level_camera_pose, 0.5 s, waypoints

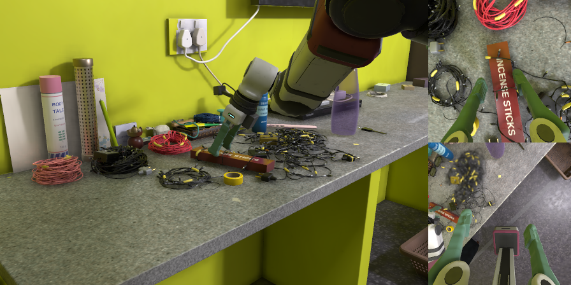R 450 43 1000, -11 97 22, 93 18 -33, 100. L 18 307 997, -41 88 22, 47 0 88, 51. Camera 355, 0 29 96, 100 0 0
R612511500489597522593518467100 L505577499459588522547500588051

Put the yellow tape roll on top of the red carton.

L504569499459588522547500588051
